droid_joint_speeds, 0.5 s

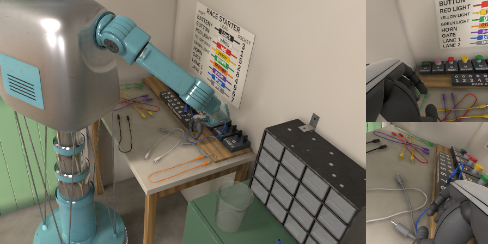R joints 24 59 -58 63 129 -46 -75, 349 -387 47, -21 22 -95, 73 69 0, 12, tips 17 28 106, 18 66 108, 6 44 74. L joints 9 24 -15 135 35 -84 43, 382 113 297, -4 -50 -86, -100 8 -1, 12, tips 17 -28 107, 17 -66 108, 6 -44 74. Torso joints 468. Base. Camera -804 -879 994, 74 35 -58, 48 -87 9

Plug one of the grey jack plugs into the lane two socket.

[0.12, -0.49, 0.07, -1.02, 0.20, -0.64, -0.16, 0.87, 0.000, 0.000, 0.000, 0.000, 0.000, 0.000, 0.000, 0.000, 0.000, 0.00, 0.00, 0.00, 0.00, 0.00, 0.00, 0.00, 0.87, 0.000, 0.000, 0.000, 0.000, 0.000, 0.000, 0.000, 0.000, 0.000, 0.000, 0.000, 0.000, 0.000]
